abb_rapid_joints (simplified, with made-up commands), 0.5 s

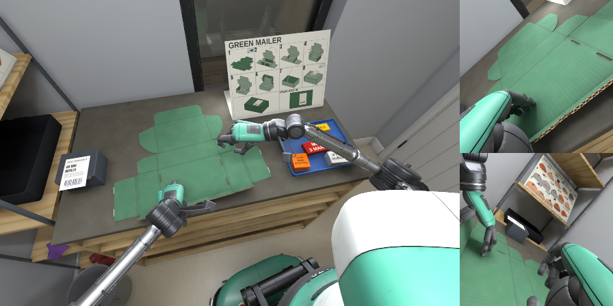R joints 55 36 -48 105 79 -43 -21, 533 33 110, 22 48 -85, 36 77 53, 19, tips 17 23 106, 17 71 108, 6 44 75, -10 40 66, -21 39 60. L joints 102 79 -107 133 50 -56 58, 445 227 18, -2 0 -100, -99 15 2, 96, tips 15 13 123, 21 -106 124, 4 -107 125, -12 -107 122, -28 -103 103. Torso joints 220. Base. Camera 175 176 679, 51 -21 -84, -38 -93 1
T_ROB_R: MoveAbsJ [55.2,35.9,-47.8,104.8,79.2,-42.5,-20.8], v10, fine, tool0;
T_ROB_R: g_MoveTo 19.5;
T_ROB_R: Set_thumb [17.0,22.6,106.4];
T_ROB_R: Set_index [16.7,70.6,108.0];
T_ROB_R: Set_middle [6.0,43.6,74.5];
T_ROB_R: Set_ring [-9.7,40.0,66.0];
T_ROB_R: Set_little [-21.2,39.2,59.7];
T_ROB_L: MoveAbsJ [101.5,78.7,-107.3,132.5,49.8,-56.3,58.2], v10, fine, tool0;
T_ROB_L: g_MoveTo 96.0;
T_ROB_L: Set_thumb [15.1,12.7,122.9];
T_ROB_L: Set_index [21.4,-105.8,124.1];
T_ROB_L: Set_middle [4.1,-107.4,125.0];
T_ROB_L: Set_ring [-12.5,-107.0,121.9];
T_ROB_L: Set_little [-27.9,-102.9,103.0];
Set_torso [220.4];
Set_base [0.0,0.0,0.0];

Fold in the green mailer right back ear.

T_ROB_R: MoveAbsJ [67.2,25.9,-52.6,75.9,87.7,-60.5,-40.7], v300, fine, tool0;
T_ROB_R: g_MoveTo 19.3;
T_ROB_R: Set_thumb [16.9,22.5,106.4];
T_ROB_R: Set_index [16.6,70.7,108.0];
T_ROB_R: Set_middle [6.0,43.6,74.6];
T_ROB_R: Set_ring [-9.7,39.8,66.5];
T_ROB_R: Set_little [-21.5,39.1,59.1];
T_ROB_L: MoveAbsJ [101.4,77.9,-107.6,131.3,51.7,-56.5,57.0], v10, fine, tool0;
T_ROB_L: Set_thumb [15.0,12.0,122.5];
T_ROB_L: Set_index [21.7,-106.1,124.2];
T_ROB_L: Set_middle [4.3,-105.3,126.1];
T_ROB_L: Set_ring [-12.4,-107.2,121.8];
T_ROB_L: Set_little [-28.2,-104.2,102.2];
Set_base [0.1,0.1,0.0];
